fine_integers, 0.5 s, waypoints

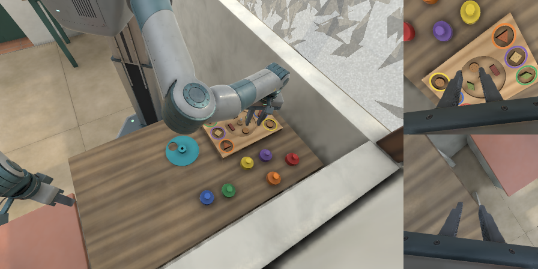R 657 73 99, 0 0 -100, -5 -100 0, 38. L 178 676 116, 0 0 -100, 24 -97 0, 39. Base. Camera 681 547 804, -49 -9 -87, -23 97 3
65677,7304,9916,31397,-775,0,3818,17793,67588,11649,31162,3861,-67,3886,0,0,0

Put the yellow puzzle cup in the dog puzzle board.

65650,7355,9928,31396,-772,3,3818,31365,69051,7561,31168,3853,-44,3886,2,-1,3
